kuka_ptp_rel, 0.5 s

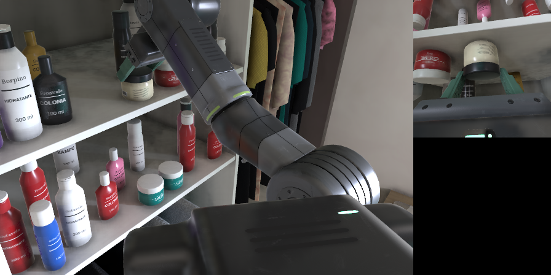R joints -81 18 36 5 80 -6, 195 558 1545, 3 72 -69, -100 4 -1, 67. Torso joints 530. Camera -272 -6 1796, 68 54 -50, 63 -77 3

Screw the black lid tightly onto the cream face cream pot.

PTP_REL {A1 -9.48, A2 2.17, A3 1.70, A4 -26.64, A5 2.43, A6 33.12}
GRIP(57.3)
